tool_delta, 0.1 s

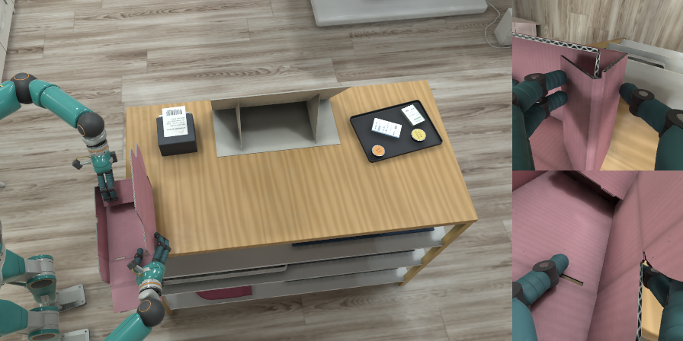R -301 1348 466, -18 39 90, 78 -50 37, 60, tips 0 -38 145, 12 39 147, -12 38 147. L -434 1335 642, 8 90 -43, -22 44 87, 52, tips 0 31 146, 12 -38 145, -12 -39 145. Base. Camera 2203, 1 88 47, 100 -1 0

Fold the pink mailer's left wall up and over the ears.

R491495503499498497506t500492501i500495499m500500500 L509502500519494482499t500500500i500501500m500502501
